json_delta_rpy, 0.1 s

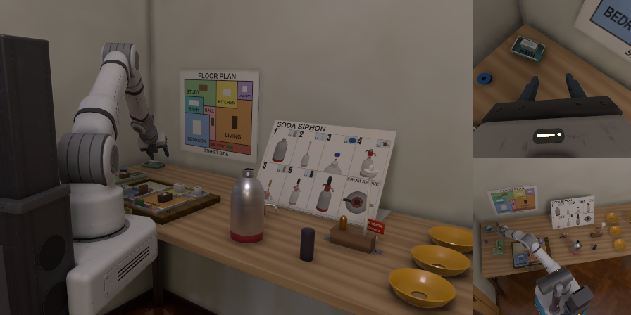R 817 217 83, 70 5 -71, 27 -94 20, 56. Base. Camera -632 -532 422, 94 26 -21, 27 -96 2

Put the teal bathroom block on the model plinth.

{"arm": {"position": {"x": 16.5, "y": 13.9, "z": -1.0}, "rotation": {"roll": 1.8, "pitch": -1.6, "yaw": -3.4}}}
